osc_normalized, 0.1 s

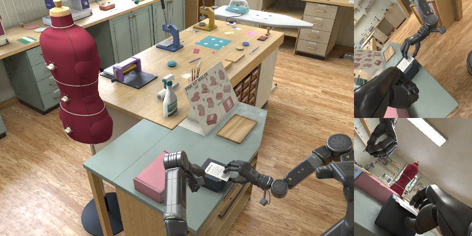R 602 -12 917, 75 34 -56, 51 23 83, 30, tips 15 25 125, 21 69 125, 4 70 125, -13 69 122, -27 72 109. L 569 202 995, 4 8 -100, -20 98 7, 0, tips 15 -41 124, 21 -51 125, 4 -49 125, -13 -51 121, -27 -53 109. Base. Camera -93 692 1920, 69 -44 -58, -55 -84 -2

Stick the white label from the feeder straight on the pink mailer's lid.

[0.003, 0.000, 0.000, 0.000, 0.000, 0.000, 0.40, 0.000, 0.009, 0.000, 0.000, -0.006, 0.000, 0.000, -0.006, 0.000, 0.000, -0.009, 0.000, 0.000, -0.006, 0.000, 0.003, 0.000, -0.002, 0.000, 0.000, 0.000, 1.00, 0.000, 0.000, 0.000, 0.000, 0.000, 0.000, 0.000, 0.000, 0.000, 0.000, 0.000, 0.000, 0.000, 0.000, 0.000, 0.000, 0.000, 0.000]
